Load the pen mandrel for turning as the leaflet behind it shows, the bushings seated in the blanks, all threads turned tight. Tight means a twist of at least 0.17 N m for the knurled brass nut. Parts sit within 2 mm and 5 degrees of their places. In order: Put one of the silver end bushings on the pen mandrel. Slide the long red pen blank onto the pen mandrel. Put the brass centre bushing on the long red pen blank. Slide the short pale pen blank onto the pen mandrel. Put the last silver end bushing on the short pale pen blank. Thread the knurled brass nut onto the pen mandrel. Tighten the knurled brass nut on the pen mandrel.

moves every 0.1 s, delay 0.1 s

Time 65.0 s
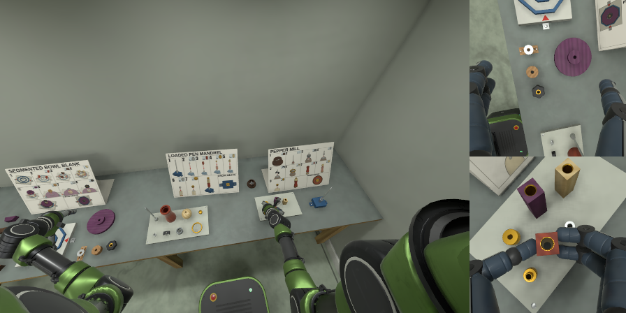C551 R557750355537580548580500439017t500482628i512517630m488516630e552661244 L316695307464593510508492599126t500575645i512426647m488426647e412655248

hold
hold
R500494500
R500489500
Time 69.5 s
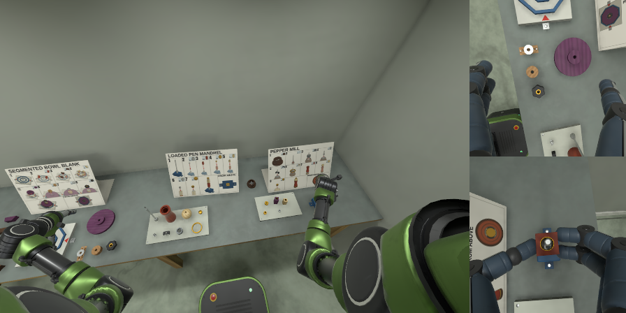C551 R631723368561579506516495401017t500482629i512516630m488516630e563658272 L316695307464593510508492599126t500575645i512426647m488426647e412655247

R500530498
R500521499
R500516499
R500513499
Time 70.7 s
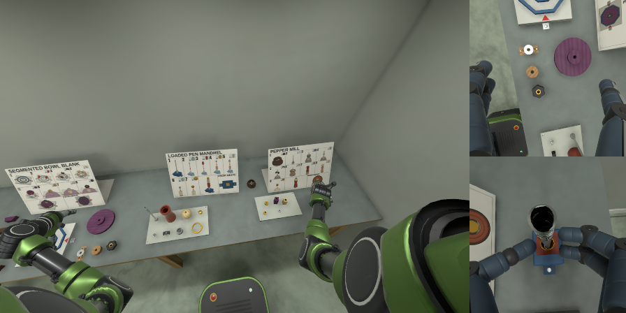C551 R631735368561579506516495401028t500476629i512521631m488521631e565657276 L316695307464593510508492599126t500575645i512426647m488426647e412655247

hold
Rm500502500
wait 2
R500488499
R500476499
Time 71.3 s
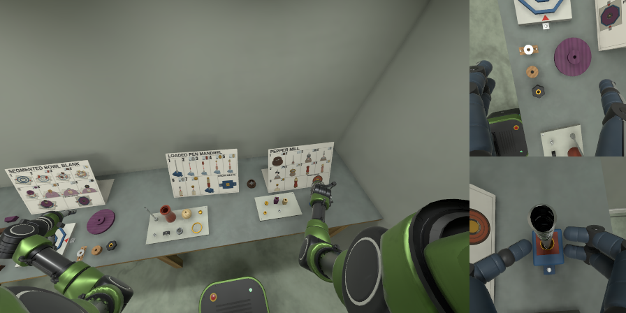C551 R631735368561579506516495401035t500473629i512525631m488525631e565657275 L316695307464593510508492599126t500575645i512426647m488426647e412655247

R500459499
R501447499
R501440499
R500439499t500504500i500496500m500496500
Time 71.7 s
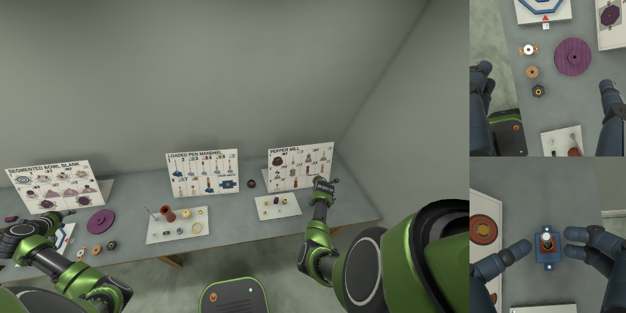C551 R631722368561579506517495402035t500473629i512525631m488525631e562659271 L316695307464593510508492599126t500575645i512426647m488426647e412655247

R495449498499500501500i500495500m500495500
R489460497499500502500t500505500i500495500m500495500
R477475494499500505500t500501500i500499500m500499500
R464488492499500507500t500504499i500497499m500497499
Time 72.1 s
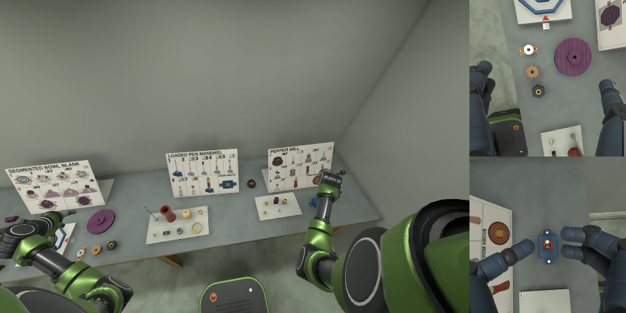C551 R629705368560580506517495402026t500478629i512521631m488521631e561659269 L316695307464593510508492599126t500575645i512426647m488426647e412655247

R451502489498500510500t500501500i500499500m500499500
R443512488498500512500t500503499i500497499m500497499
R439521487497500513500t500501500i500499500m500499500
R439525487498500514500t500500501m500500501
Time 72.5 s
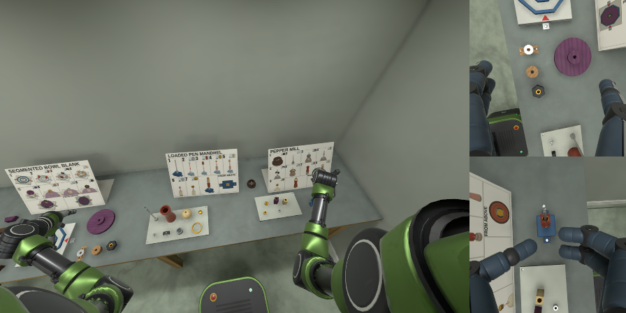C551 R613706365550586505518495402022t500480629i512519630m488519630e557661263 L316695307464593510508492599126t500575645i512426647m488426647e412655247

R439528487498500514500i500501501m500501501
R440529487498499514500
R440529487497499514500
R440530487497499514500
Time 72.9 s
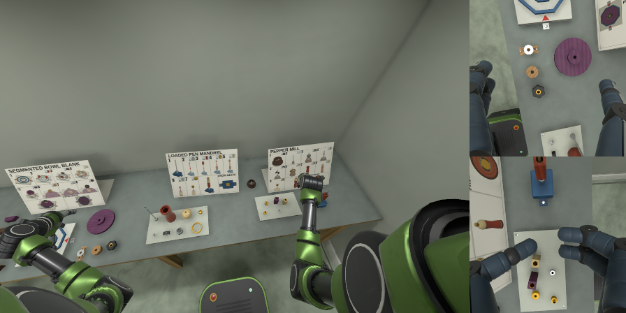C551 R592715361537593502519495402023t500480630i512520631m488519631e554661257 L316695307464593510508492599126t500575645i512426647m488426647e412655247

R439529487498500514500
R439530487498500514500
R439529487498500514500
R440529488498499514500
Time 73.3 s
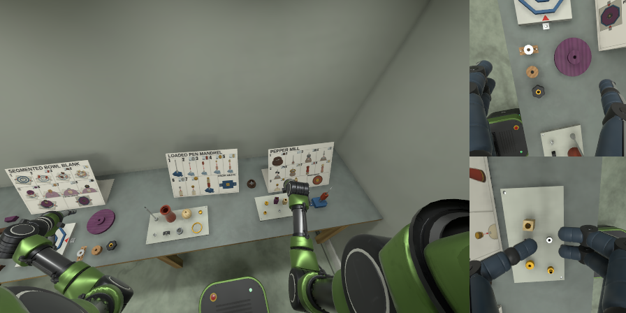C551 R571725357522598500520495402023t500480630i512520631m488519631e552662254 L316695307464593510508492599126t500575645i512426647m488426647e412655248

R443528488498499514500
R446527488498499513500
R455525490498500511500
R465524492499500509500
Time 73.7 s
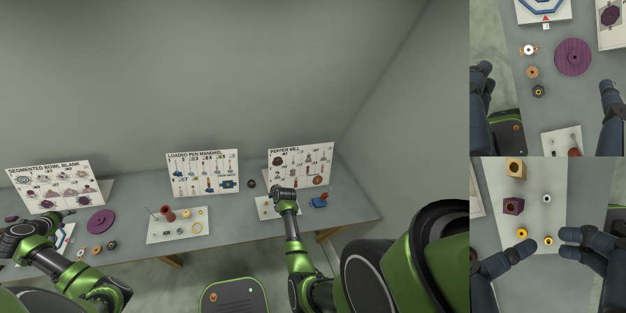C551 R552735353508600497521496402023t500480630i512520631m488519631e552662252 L316695307464593510508492599126t500575645i512426647m488426647e412655248

R479524495
R490522497
R497515499
hold
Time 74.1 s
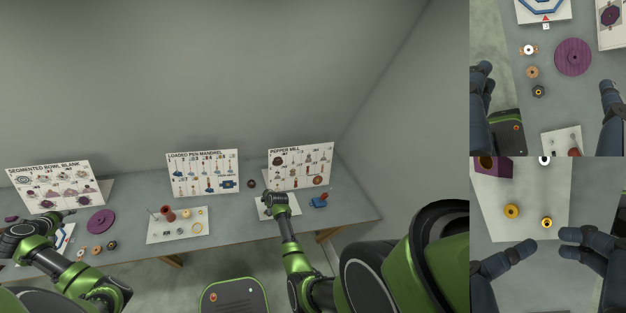C551 R544743351502600496521496402023t500480630i512520631m488519631e552662254 L316695307464593510508492599126t500575645i512426647m488426647e413655248

hold
R501500499
hold
hold
R501509499
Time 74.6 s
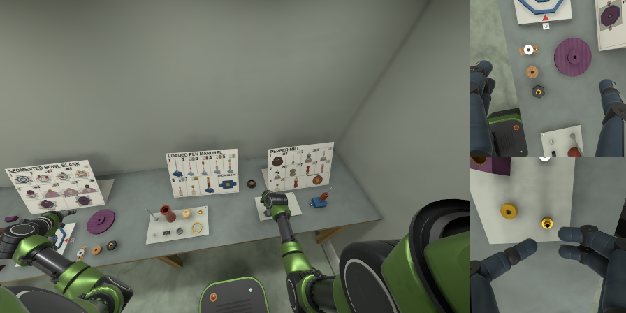C551 R544744351502600497521496402023t500480630i512520631m488519631e552662254 L316695307464593510508492599126t500575645i512426647m488426647e413655248

R501518499500499501500
R501527499
R501529499
R500528499
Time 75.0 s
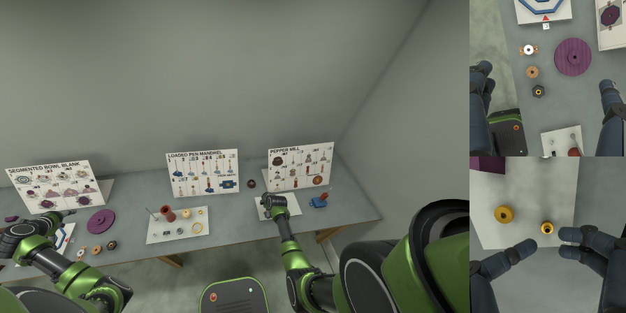C551 R544751351501600496522496403023t500480630i512520631m488519631e552661257 L316695307464593510508492599126t500575645i512426647m488426647e412655248

R500524499
R500519499
R501514499
hold
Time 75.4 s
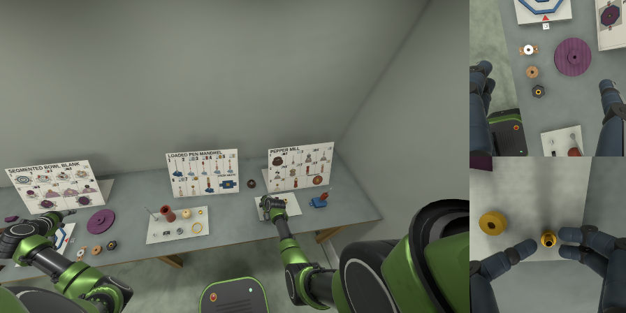C551 R544758351501600496522496403023t500480630i512520631m488519631e552661260 L316695307464593510508492599126t500575645i512426647m488426647e412655247

R501504499
hold
Rt500503501i500495500m500496500
Rt500504501m500495500
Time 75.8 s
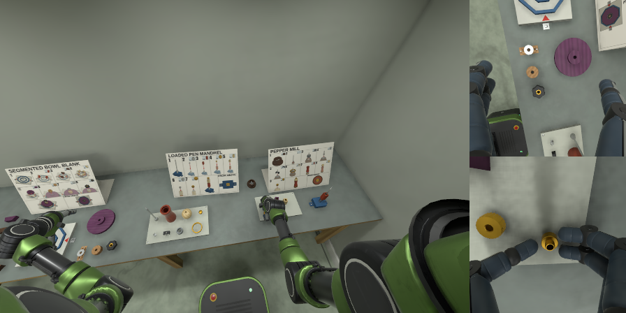C551 R544759352501600497522497403021t500481629i512519631m488519631e552661261 L316695307464593510508492599126t500575645i512426647m488426647e413655248

Ri500495500m500495500
Rt500504501i500495500m500495500
Rt500504501i500497500m500495500
Rt500504501i500500499m500495500
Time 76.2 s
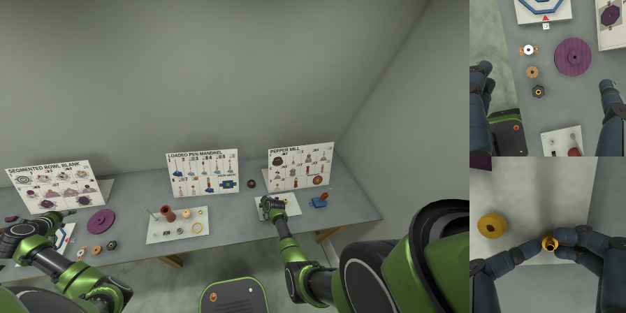C551 R544759352501600497522497403011t500486629i512514632m488513631e552661260 L316695307464593510508492599126t500575645i512426647m488426647e413655248

Rt500500499i500498499m500499499
Rt500502499i500496498m500498498
Rt500503498i500495498m500497498
hold
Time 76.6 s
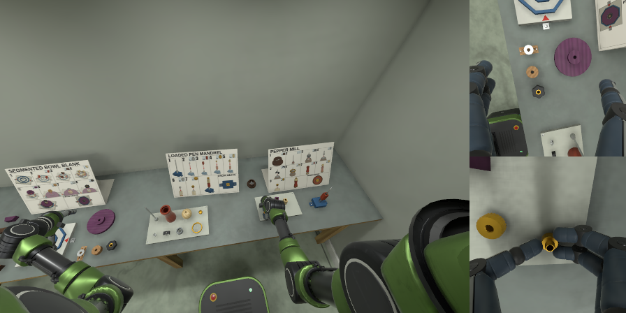C551 R544759352501600497522497403010t500486628i512514631m488512631e552661261 L316695307464593510508492599126t500575645i512426647m488426647e413655248

hold
R501497498
R501493498
R501488499
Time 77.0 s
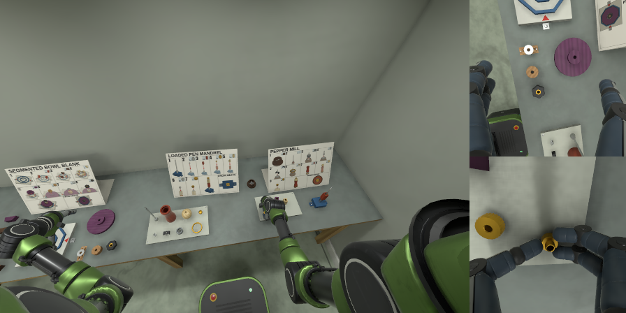C551 R544758351501600496522496403010t500486628i512514631m488512631e552661260 L316695307464593510508492599126t500575645i512426647m488426647e413655247

R501485499
R501481499
R501475499
R502463500
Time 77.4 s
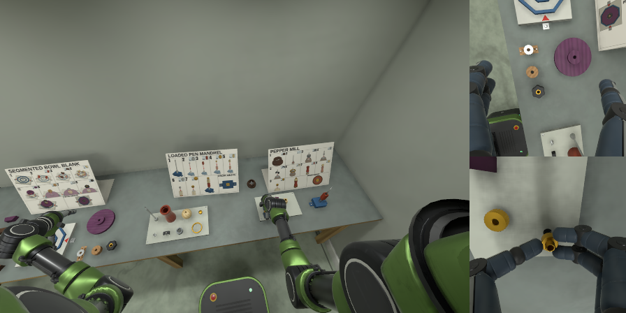C551 R544753351501600497522497403010t500486628i512514631m488512631e552661257 L316695307464593510508492599126t500575645i512426647m488426647e412655247

R505452500
R515448502500501500500
R528449504500502500500
R543456507500503500500
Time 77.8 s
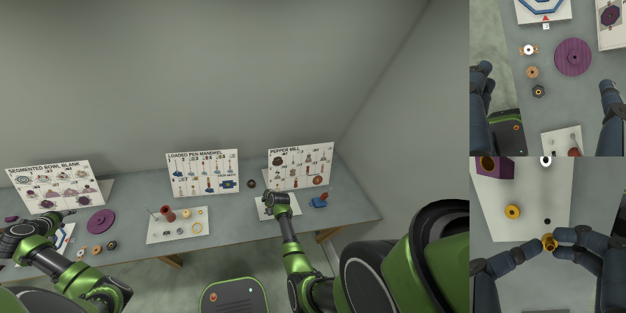C551 R548737352501600497521497402010t500486628i512514631m488512631e552662252 L316695307464593510508492599126t500575645i512426647m488426647e413655248

R555462510500504500500
R563467512500504500500
R566469512499505500500
R566469512499505500500
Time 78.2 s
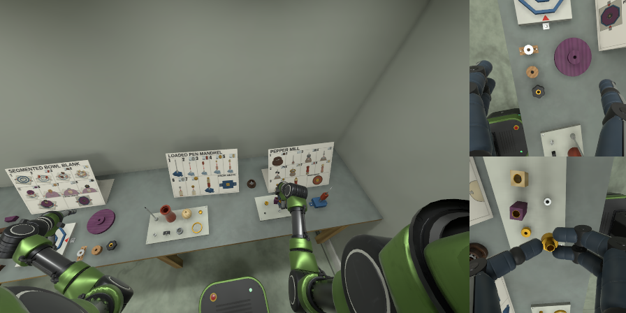C551 R566725356500600497517497401010t500486628i512514631m488512631e553661256 L316695307464593510508492599126t500575645i512426647m488426647e412655248

R566468512500505500500
R566469512500504500500
R566469511500504499500
R566469512500504499500
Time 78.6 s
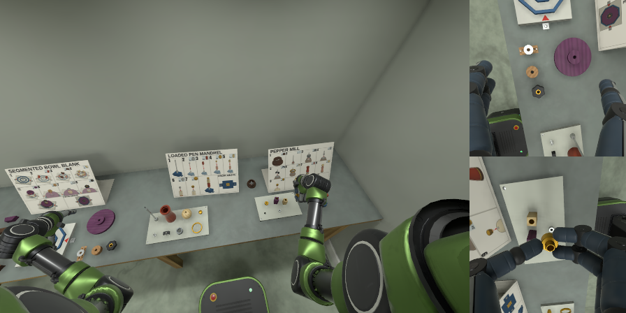C551 R588715360500600497512497401010t500486628i512514631m488512631e558660264 L316695307464593510508492599126t500575645i512426647m488426647e412655247

R566469512500505499500
R566471512500505500500
R566474512499505500500
R565480511500505500500
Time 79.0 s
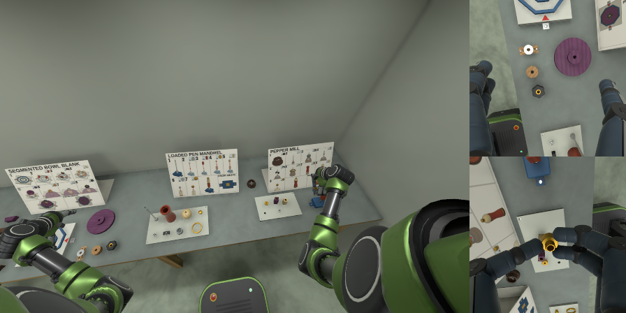C551 R609705364499600497506497400010t500486628i512514631m488512631e567657275 L316695307464593510508492599126t500575645i512426647m488426647e412655247

R561486511500504499500
R550492508500503499500
R538496506500502499500
R523498503
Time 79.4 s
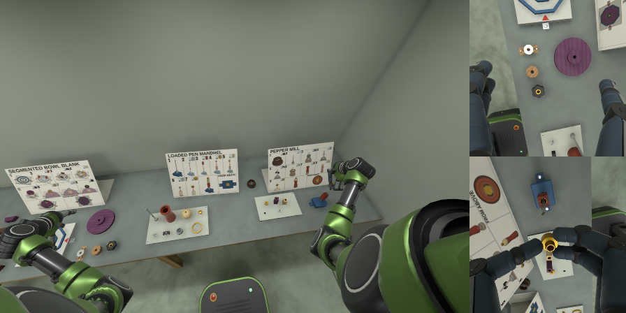C551 R627702368500600496502496400010t500486628i512514631m488512631e576652283 L316695307464593510508492599126t500575645i512426647m488426647e412655247

hold
hold
hold
hold
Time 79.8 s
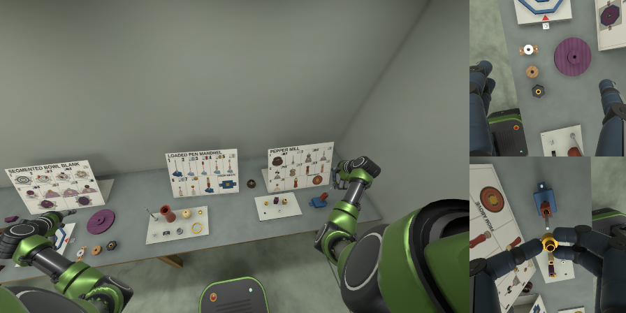C551 R630702368500600496502496400010t500486628i512514631m488512631e578651284 L316695307464593510508492599126t500575645i512426647m488426647e412655247

hold
R499506499498500500500
R499513500496500500500
R499516500495500500500
R500514500
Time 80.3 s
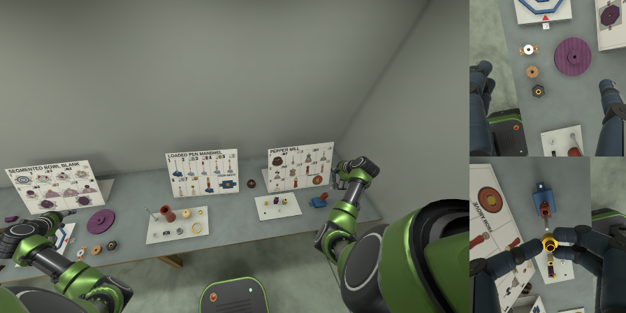C551 R629704368500600494502494400010t500486628i512514631m488512631e578651285 L316695307464593510508492599126t500575645i512426647m488426647e412655247

R500511499
R500513499
R500528499
R500545499
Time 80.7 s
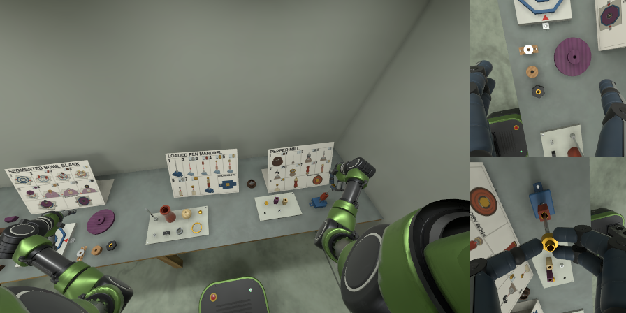C551 R629709368500600492502492400010t500486628i512514631m488512631e579650286 L316695307464593510508492599126t500575645i512426647m488426647e412655247

R500552499
R500548499
R500535499
R500522498
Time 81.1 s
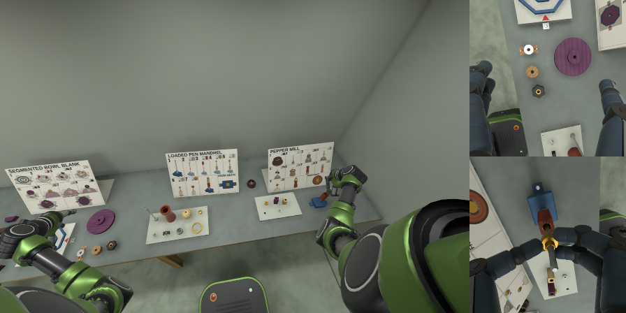C551 R629725369500600491502491400010t500486628i512514631m488512631e580649288 L316695307464593510508492599126t500575645i512426647m488426647e412655247

R500512499
R499507498t500502499i500497498m500498498
R500503499t500501500i500499500m500499500
Rt500499500i500501500m500501500
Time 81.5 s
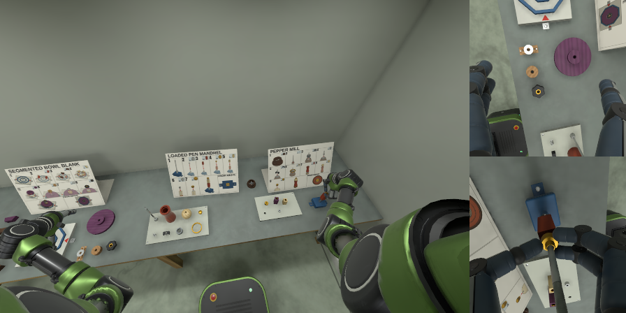C551 R629730369500600492502492400010t500486628i512514631m488512631e581648289 L316695307464593510508492599126t500575645i512426647m488426647e412655247

R500500499t500498500i500502500m500502500
Rt500496500i500504500m500504500
Rt500495500i500505500m500505500
Rt500495501i500505500m500507500
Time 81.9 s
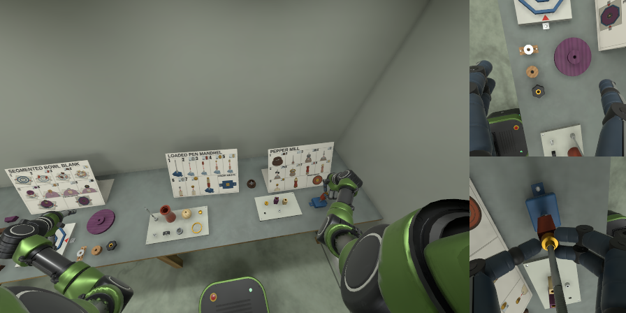C551 R629730368500600492502492400015t500483629i512517631m488515631e581648289 L316695307464593510508492599126t500575645i512426647m488426647e412655247

hold
Ri500501499
Rt500499500
hold
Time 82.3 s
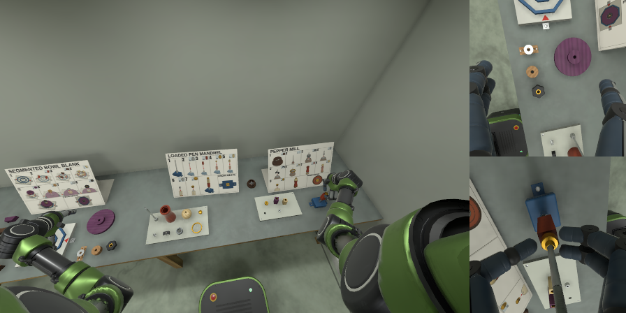C551 R629730368500600492502492400024t500479629i512520630m488521631e581648289 L316695307464593510508492599126t500575645i512426647m488426647e412655247

hold
R500488499
R500476499
R500460499
R500450499
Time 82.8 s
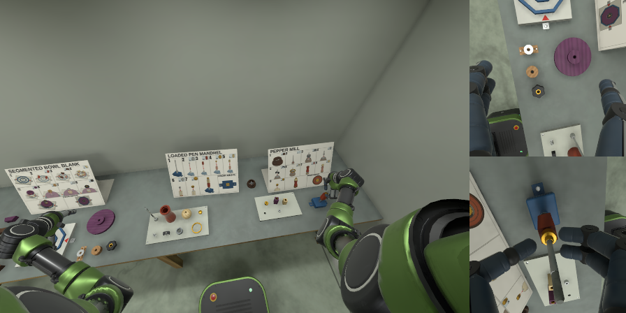C551 R629724368500600492502492400025t500479629i512520630m488521631e579649287 L316695307464593510508492599126t500575645i512426647m488426647e412655247

R499445499
R497448498t500496500i500504500m500504500
R490458498
R481471498500500501500t500496500
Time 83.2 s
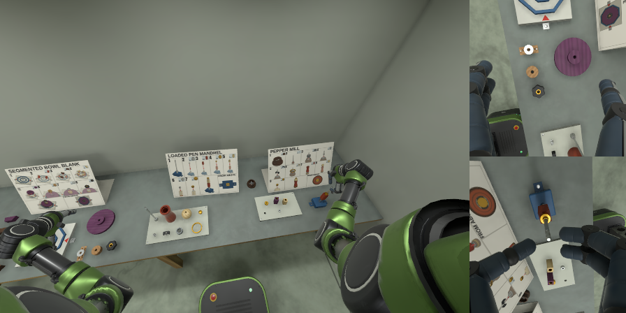C551 R628707368500600492502492400030t500476629i512523630m488523631e578651285 L316695307464593510508492599126t500575645i512426647m488426647e412655247

R467487498501501501500i500502500
R455500498
R448515497502501500500
R445526497503500500500
